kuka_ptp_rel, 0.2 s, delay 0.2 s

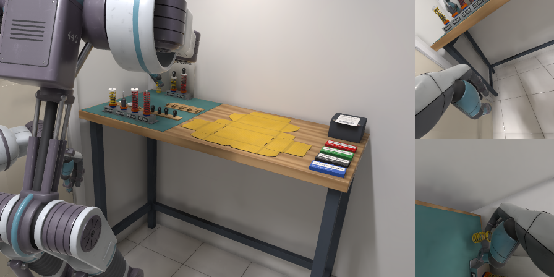R joints 100 -3 -86 35 46 -48 11, 1027 92 888, 23 -36 -90, 84 54 0, 10, tips 24 36 133, 26 79 135, 9 54 84. L joints -22 25 -17 141 -16 -58 36, 274 169 688, 0 0 -100, -100 0 0, 20, tips 22 -38 153, 30 -78 154, 6 -78 154. Torso joints 473. Base. Camera -753 -479 1333, 92 16 -36, 19 -98 6

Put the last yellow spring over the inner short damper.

R: PTP_REL {A1 1.27, A2 3.88, A3 -1.62, A4 9.83, A5 -1.26, A6 -5.08, A7 6.49}
R: GRIP(7.1)
R: SET_middle({middle_x 0.0, middle_y 1.0, middle_z -1.1})
L: PTP_REL {A1 -0.01, A2 0.01, A3 0.01, A4 -0.06, A5 0.02, A6 0.04, A7 0.02}
L: GRIP(20.2)
